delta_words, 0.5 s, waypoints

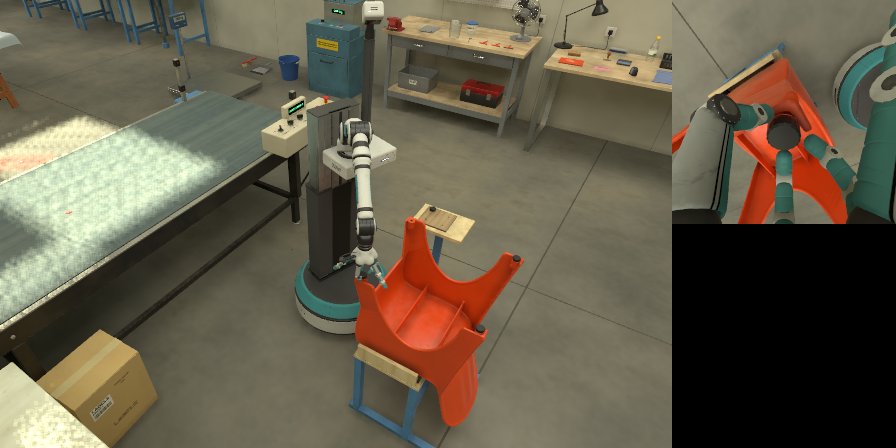R 113 1351 1371, 0 100 0, 48 0 88, 43, tips 0 -29 146, 112 -36 130, 17 24 147, -17 24 147, -113 -37 129. Base. Camera 1840, 0 62 78, 100 0 0

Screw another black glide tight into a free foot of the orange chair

R ccw 20 close 2t500500500i500500500m499498500r501498500l501501500 B500500500
